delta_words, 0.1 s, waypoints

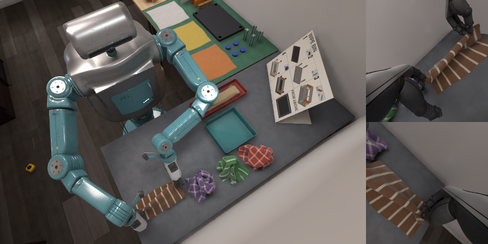R -234 954 23, -22 90 38, 47 44 -77, 0, tips 16 46 122, 22 57 125, 4 54 123. L -88 954 190, -5 100 7, -52 -9 85, 70, tips 15 -4 125, 21 -89 125, 4 -89 125. Base. Camera 1781, -4 90 44, 100 5 0

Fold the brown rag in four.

R left 17 down 10 away 30 tipaway 10 tipleft 6 open 1t502517491i498487494m501497499 L left 6 down 18 away 20 tipaway 0 close 1t500501500i499503501m501498500 B500500500
